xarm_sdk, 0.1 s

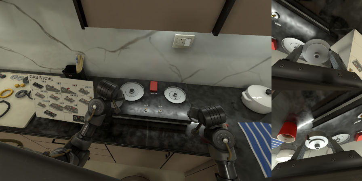R 529 -216 173, 51 -7 -86, 14 99 0, 71. L 516 241 171, 37 8 -93, -41 91 -8, 87. Base. Camera 128 19 770, 63 16 -76, 25 -97 0
right.set_servo_cartesian([529.2, -216.1, 172.8, 179.8, 30.8, 171.7])
right.set_gripper_position(551)
left.set_servo_cartesian([516.2, 240.9, 170.6, -175.0, 21.7, -154.1])
left.set_gripper_position(676)
base.move(0.0, 0.0, 0.0)

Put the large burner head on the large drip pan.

right.set_servo_cartesian([583.9, -185.6, 166.9, 179.5, 29.0, 167.6])
right.set_gripper_position(502)
left.set_servo_cartesian([560.4, 225.9, 164.9, -174.2, 15.7, -142.3])
left.set_gripper_position(629)
base.move(-0.1, 0.0, 0.0)
